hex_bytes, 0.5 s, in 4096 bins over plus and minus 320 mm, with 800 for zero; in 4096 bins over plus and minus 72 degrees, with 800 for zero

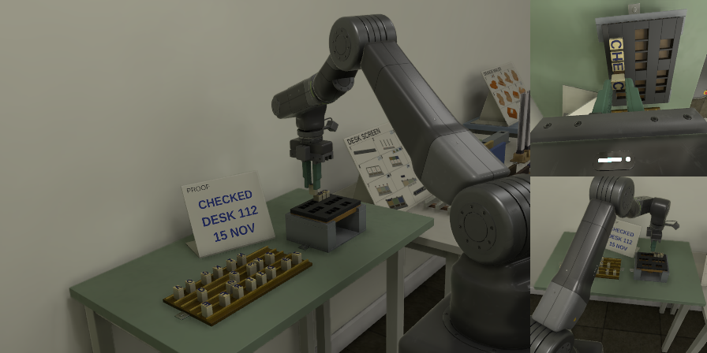R 98 468 1397, 0 100 0, 74 0 -67, 19. Base. Camera 609, -2 30 95, 100 6 0

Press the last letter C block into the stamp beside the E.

8017FF836800800800FFF800800800
